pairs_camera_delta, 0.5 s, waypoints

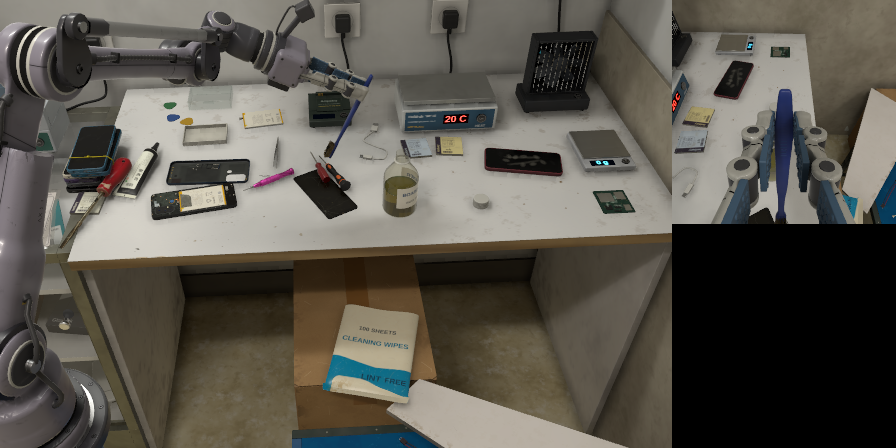R 32 -225 1108, 90 29 32, 5 67 -74, 14. Camera 1618, -2 -74 -67

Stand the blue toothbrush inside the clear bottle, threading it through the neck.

position x=+50 y=-19 z=+2 rotation rx=+0.6 ry=+12.8 rz=-14.3 grip=-14
